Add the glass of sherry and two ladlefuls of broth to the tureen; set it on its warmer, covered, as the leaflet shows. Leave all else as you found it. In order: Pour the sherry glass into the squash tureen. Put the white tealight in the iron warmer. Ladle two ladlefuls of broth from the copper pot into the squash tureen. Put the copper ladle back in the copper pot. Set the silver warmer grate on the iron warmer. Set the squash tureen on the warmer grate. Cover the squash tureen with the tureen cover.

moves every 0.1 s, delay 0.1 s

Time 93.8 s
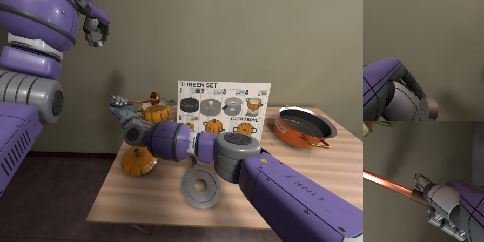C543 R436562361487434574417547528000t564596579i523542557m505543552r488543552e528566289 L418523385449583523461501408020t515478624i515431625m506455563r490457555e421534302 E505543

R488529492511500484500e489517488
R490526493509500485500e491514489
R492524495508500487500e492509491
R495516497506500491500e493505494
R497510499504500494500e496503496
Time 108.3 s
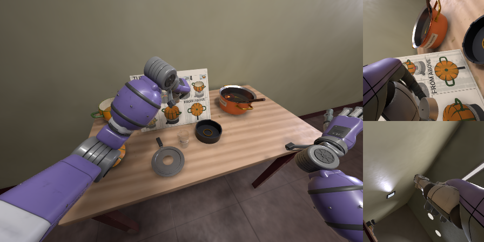C543 R643578324592533522519415549000t564596579i523580605m504584611r487578606e596592226 L493578370470583548416501445020t515479624i515431625m506455563r490457555e441576293 E505543

L541530491500510499500e504499501
L541530491500510499500e509501500
L539529492500509500500
L539530492500509500500
L539529492500509499500
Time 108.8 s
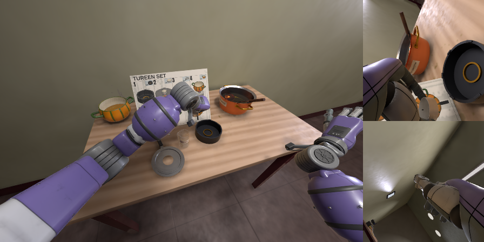C543 R643578324592533522519415549000t564596579i523580605m504584611r487578606e596592226 L519597365480583552407501463020t515479624i515431625m506455563r490457555e449579292 E505543

L533527493500508499500
L527524494500507500500
L518517496500504500500
L510511497500502500500
L503505499
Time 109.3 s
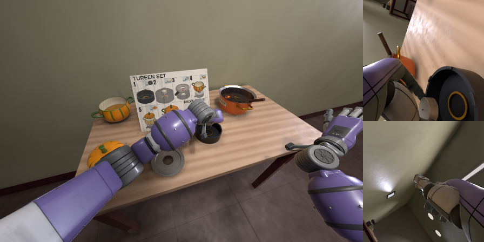C543 R643578324592533522519415549000t564596579i523580605m504584611r487578606e596592226 L533609362486583554404501473020t515479624i515431625m506455563r490457555e457581290 E505543

L501501500500501499500
L500500500
L499500500500500500500
L500500500
L500503500
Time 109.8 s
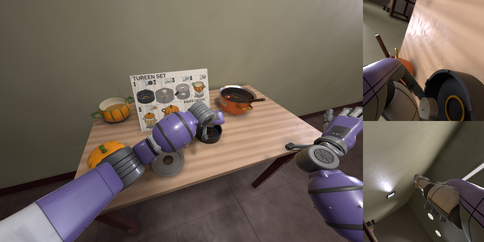C543 R643578324592533522519415549000t564596579i523580605m504584611r487578606e596592226 L534610362487583555403502474020t515479624i515431625m506455563r490457555e457581290 E505543

L500507500
L500514500
L500518500
L499520500
L500518500
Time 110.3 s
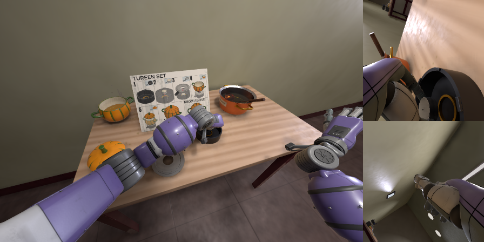C543 R643578324592533522519415549000t564596579i523580605m504584611r487578606e596592226 L534616362487583554403501474020t515479624i515431625m506455563r490457555e457583288 E505543

L500514500
L500510500
L500506500
L500503500
hold
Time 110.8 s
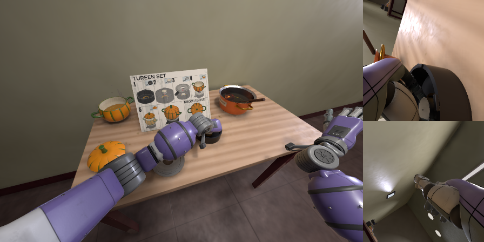C543 R643578324592533522519415549000t564596579i523580605m504584611r487578606e596592226 L534622362487583555403502474020t515479624i515431625m506455563r490457555e458584287 E505543

hold
Lt501494499i501506499
Lt500499500i501500500
Lt500501500i500499500
Lt500501500i500498500
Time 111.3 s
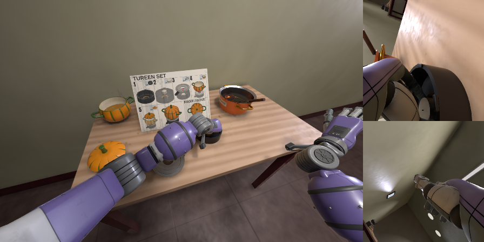C543 R643578324592533522519415549000t564596579i523580605m504584611r487578606e596592226 L534622362487583555403502474022t515480624i515431625m506455563r490457555e458584287 E505543

Lt500502500i500497500
Lt500502500i500497500
Lt500504500i500496500
Li500498500
Lt500501500i500498500m500501503r500501503
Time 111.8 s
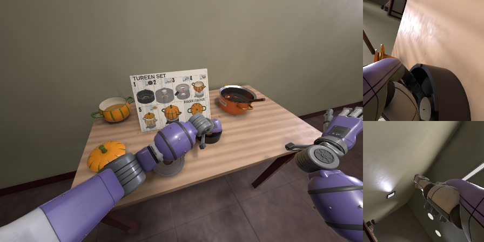C543 R643578324592533522519415549000t564596579i523580605m504584611r487578606e596592226 L534622362487583555403501474028t515484624i515426625m506455563r490457555e458584287 E505543

Lt500499500i500498500m500501506r500502506
L500498500m500500506r500503507
L500496500t500499500m500500506r500501506
L500491500m500500505r500500504
L500484499m500500504r500500503
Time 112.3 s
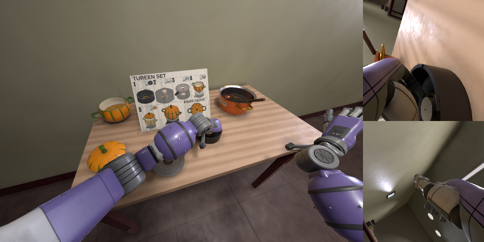C543 R643578324592533522519415549000t564596579i523580605m504584611r487578606e596592226 L534622362487583555403502474028t515483624i515424625m506456570r490460563e458584287 E505543

L501477499
L501471498
L501470496
L501471495
L501475495
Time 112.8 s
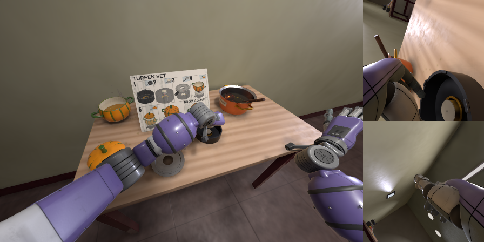C543 R643578324592533522519415549000t564596579i523580605m504584611r487578606e596592226 L534609361487583555403502474028t515483624i515424625m506456574r490460566e457581290 E505543

L500484496
L500492498
L500496500
hold
hold
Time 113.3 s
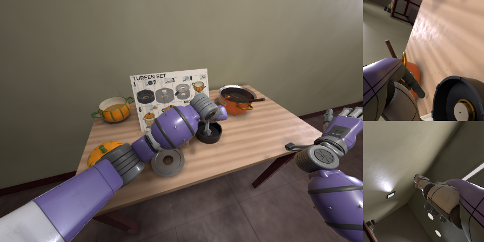C543 R643578324592533522519415549000t564596579i523580605m504584611r487578606e596592226 L534601359487583555403502474028t515483624i515424625m506456574r490460566e457579291 E505543

hold
Rt503498502i500501502m500499500
Rt512478515i498506511m500491497r500496499
Rt505447533i495515518m500476489r501482494
Rt477421541i494518515m501465473r502468480
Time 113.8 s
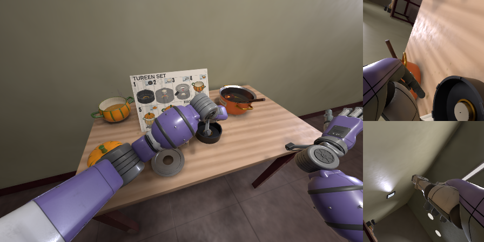C543 R643578324592533522519415549000t573583589i522585614m504578609r487575605e596592226 L534601360487583555403501474028t515483624i515424625m506456574r490460566e457579291 E505543

Rt443416527i495513507m502473472r502470467
Rt452445511r502483472
Rt469472498i499504499m501497492
Rt488490497i499503499m500498494r501499494
Rm500498496r500499496
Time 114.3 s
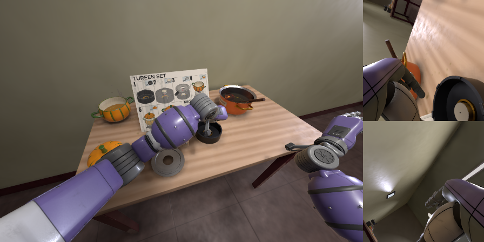C543 R643578324592533522519415549069t519490624i516604625m506546578r490541570e596592226 L534601360487583555403501474028t515483624i515424625m506456574r490460566e457579291 E505543

R498500500t497508501i499495501r500499497 L499500500t500498500i500501500
R493501499499500500500t499515501i500488501m500499499 L497499501499500500500t500492499i501507499m500500499r500500499
R485503499497500500500t499515501i500488501 L493498502497499499500t500498500i500502500m500500501r500500501
R475505498494499500500t500507500i500492500 L487496504495499498500t500492499i500507499m500500499r500500499
R466507497492499501500t500509501i500491501m500500499r500500499 L483495504494499497500t500502500i500498500m500500501r500500501
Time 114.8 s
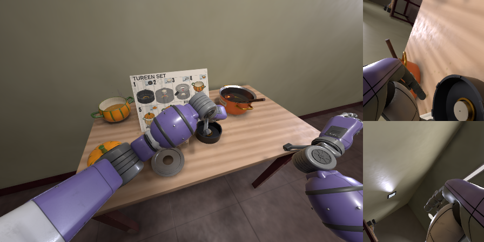C543 R640579324592534521519416551051t515502624i515593625m506543574r490540566e595593226 L533600360487584553404501474021t515478624i516428625m506456573r490460566e456579292 E505543

R456509496491499501500t500503500i500499500m500501500 L479495505492499497500
R450510496490498501500t500504500i500497500m500501500e486511501 L475495505491498497500i500496501
R446511496489498501500t501512499i501488500m500500498r500500498e484511503 L474496505490498497500
R447511495488498501500t500499500i500501500m500499500r500500501e480512505 L475498504490498496500
R447510495488498501500t500495500i500503500r500500501e477512507 L475499503490498496500
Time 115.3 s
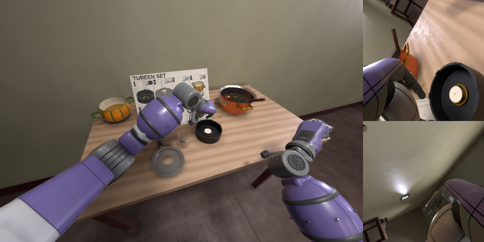C543 R612584321590539517518429568033t516514625i516581626m506544573r490540565e585600226 L520598362491592537404503471024t515480624i515425625m506456574r490460567e447577293 E505543

R446511495488497502500e475513508 L475501501490498496500
R446511496487496502500e472513509 L475501501490498497500
R445511496487496503500e470512510 L475503500490498497500
R447510495488496503500e469510510 L476503499490498496500
R446511495488495504500e467509509 L477505498490498496500
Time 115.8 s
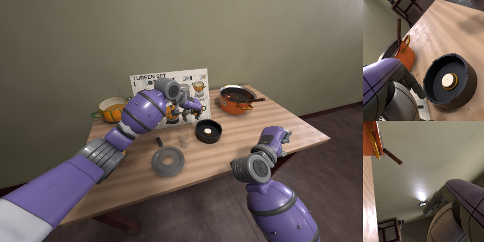C543 R585590319588545513515445582043t515507625i515587626m506543574r490540566e573605230 L508599362496598521406504467024t515480624i515425626m506456574r490460567e441576293 E505543

R447511495488494504500e466508509 L477506497490498496500
R447510495488494505500e465506509 L477507497490498497500
R447511495487493506500e464505508 L476508497489498497500
R448511495488493506500e466503507 L478506496490498496500
R447511495488492507500e465501506 L478507496490498496500
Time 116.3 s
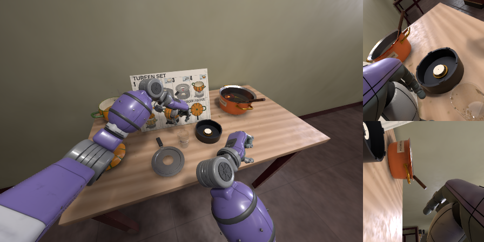C543 R553597315582556511508469595043t515507625i515587626m506543574r490540566e551610235 L494602359504600500408504462024t515480624i515425626m506456574r490460567e434577291 E505543

R446510495489491507500e466500504 L478507496490498496500
R447510495490490508500e473498507 L478508496490498497500
R448510495490489508500e486496515 L478508495490498497500
R449510495490488508500e495494523 L479507495490498496500
R449511494491488509500e497493525 L478507496490498496500
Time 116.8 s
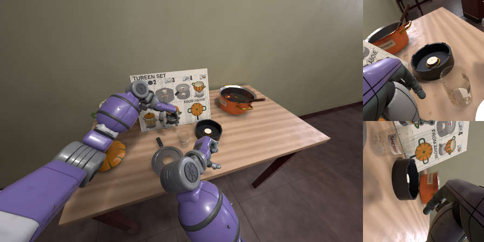C543 R526602313572568513494487599043t515507625i515587626m506543574r490540566e540609239 L483606356511598483409503458024t515480624i515425626m506456574r490460567e430577290 E505543

R448511494492487510500e497492525 L477507496490498496500
R449510495493487509500e497491523 L478505497490498497500
R449510495493486509500e496489523 L478505497490499497500
R455510495494487509500e498490522 L481504498491499497500
R462509496496489508500e500491520 L484503498493498497500
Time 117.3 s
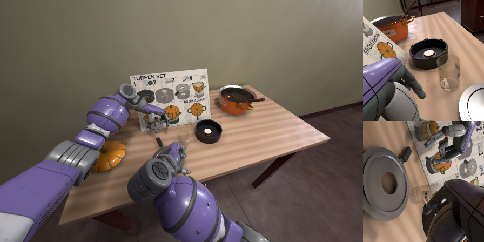C543 R495609309556581519469499595043t515507625i515587626m506543574r490540566e537603254 L471609353519591464411501455024t515480624i515425626m506456574r490460567e426574291 E505543

R471507497497491506500e500492516 L487502498495499498500
R481504498498494505500e501494510 L492501499496500499500
R490502499499497503500e501497505 L496501500
R496501500e501499502 L499500500
hold
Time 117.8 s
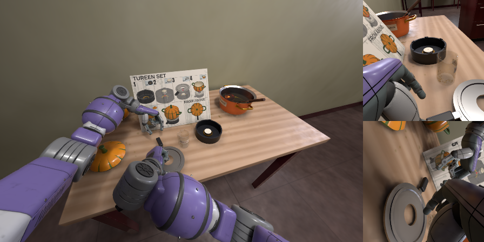C543 R483611308547585522458500591043t515507625i515587626m506543574r490540566e537600259 L466610352522588458412500453024t515480624i515425626m506456574r490460567e425573292 E505543

hold
hold
R501503500t500501500i500501500 L500504499t500499501i500501500
R502507501t500506500i500496500m500500499r500500499e507499503 L501507498
R504512502t500501500i500500499m500501500r500500501e510500502 L502513497
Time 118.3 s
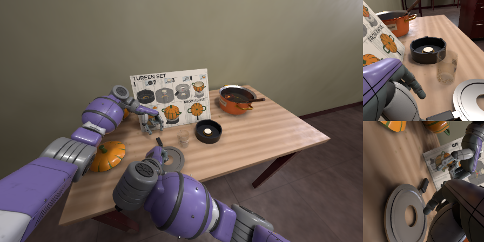C543 R483612308547586522458500591043t515507625i515587626m506543574r490540566e537600259 L466610352522588458411500453024t515480624i515426626m506456574r490460567e425573291 E505543

R506517503t500504500i500497500r501500500 L503518496
R506521503t500497500i500502500m500500501r500500501 L503520494
R506521503 L503520494i500501500
R505517502 L503518495
R504513501 L502513497t500496500i500503500
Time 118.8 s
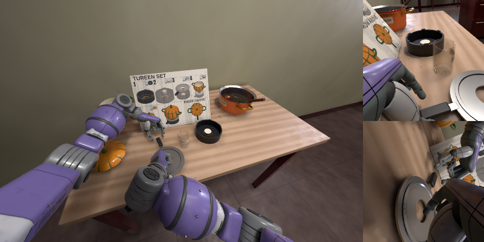C543 R486622309547586522458500591042t515508625i515586626m506544574r490540566e543602257 L467621350522588458411500454023t515479625i515427626m506456574r490460567e426578289 E505543

R502508501 L501508498t500493500i500505500
R501505501 L500504499i500505500
Lt500494500i500505500
Rt500503500i500497500r500500499 Lt500494500i500505500
Rt501508500i501493500m500500497r500500497 Lt500494500i500505500
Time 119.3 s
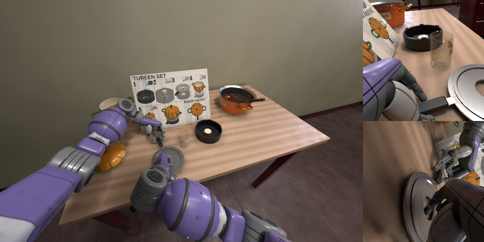C543 R487625310547586522458500591043t515507625i515586626m506543574r490540567e544602256 L468624349522588458411500453013t515472625i516432626m507456574r490460567e427579288 E505543

Rt501512500i501488500 Lt500494500i500506500
Ri501490500m500500497r500500497 L500500500t500499499i500504500
Rt501504500i500496500m500500497r500500497 Lt501487495i502513496m500500499r500500498
Rt501505499i500495499m500500497r500500497 Lt502474490i504524490m500500497r500500497
Rt501504499i500496499m500500497r500500497 Lt504465484i506532484r500500497
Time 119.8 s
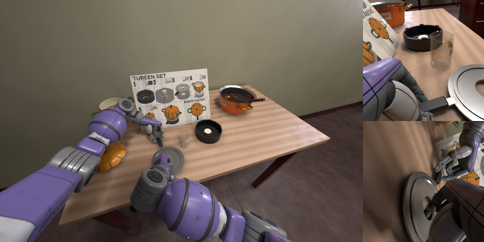C543 R487625310547586522458500591031t514515625i515578626m506544570r490540562e544602256 L468624349522588458412500453005t515468624i516438626m507456574r490460565e427579288 E505543

Rr500501499 L500501500m500500497r500500497
Rt501500500i500501500m500500501r500501501 Lm500500497r500500497
Rm500500503r500500503 L500503500m500500497r500500497
Rm500500504r500499503 L500505500m500500497r500500497
Rr500499503 L500507500
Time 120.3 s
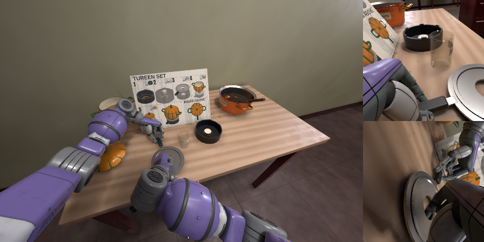C543 R487625310547586522458500591030t514515624i514578625m506543569r490541561e544602256 L468624349522588458411500453004t515466624i515438625m507456569r490460561e427579288 E505543

Rt502493500i501508500m500500502r500500502 L500507500m500500497r500499497
L501508500
Lm500500497
Lm500500497r500499499
hold
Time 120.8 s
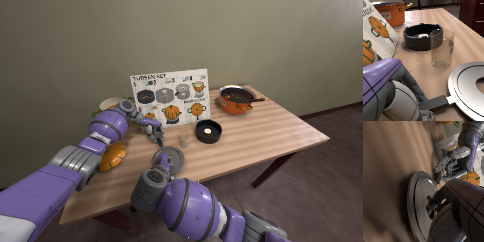C542 R487625310547586522458500591039t514510624i515584625m506543573r490540565e544603257 L468625350522588458411500454004t517467624i516438625m507456565r490459557e428578289 E505543

hold
Rt501514500i500485500 Lm500499499r500499499
Rt502526497i502474497m500500498r500500498
Rt504536492i504465492m500500497r500500497
Rt504531491i505468490m500500497
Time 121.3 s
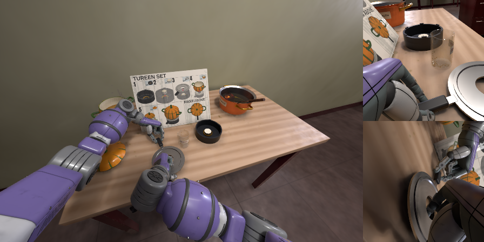C542 R487625310547586522458500591023t514521624i515575625m506543571r490540563e544603257 L468625349522588458411500454005t517467624i516438625m507455562r490457556e428578289 E505543

Rt503528492m500500497r500500497
Rt501520495i502477494m500500497
Rt500514497i501483496m500500497r500501497
Rt499509498i500487498m500500497r500501497
Rt500505499i501491499m500500497
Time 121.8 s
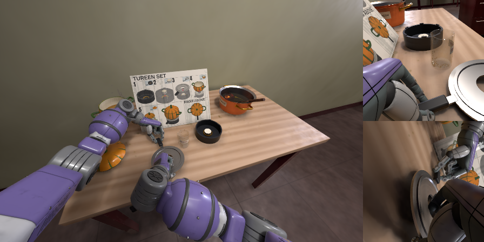C542 R487625310547586522458499591016t515526623i515571624m506544567r490541559e544603257 L468625349522588458411500454005t517467624i516438625m507455562r490457556e428578289 E505543

Rt500502500i501494500r500501498
Rt500500501i501496500m500501498
Rt500499501i501497500m500501500r500501500 Lt502466484
Rt500499501i501497500m500500502r500500502
Rt500498500i500498500m500500504r500499503
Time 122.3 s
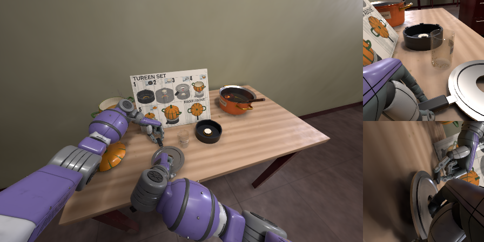C542 R487625310547586522458499591021t515523624i515573625m506544563r490542557e544603257 L468625349522588458411500454005t517467624i516438625m507455562r490457556e428578289 E505543

R500500500t500498500i500499500m500499504r500499504 L500506499
R500498500t500498500m500500504 L500503499
R500495500t500500501i501497500r500499502 L500499499500500499500
R500490500500499499500t500505500i501492499m500500501 L499493498500499499500
R500486499500498499500t500507499i501491499m500500497r500501498 L497486498500497499500
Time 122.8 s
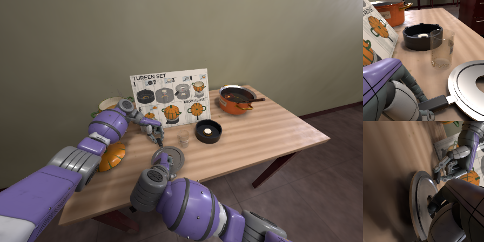C543 R487624310547586522458500591024t515520624i515575625m506544569r490541561e544602256 L467625349522588458411500454005t516466624i516438625m507455562r490457556e427579288 E505543

R499482499500496499500t500507499r500500497 L493481497500496499500
R500478500500493499500t499504499i500494499r500501498e503494511 L491479496500494499500
R501475501499491499500t499503499i500496499e506493513 L489476495499491499500e478503487
R503472502499489499500t499502500m500500501r500500501e507492513 L487474494499489499500
R504471503499488500500t499502500i500497500m500500502r500499502e509491513 L487472494499488499500
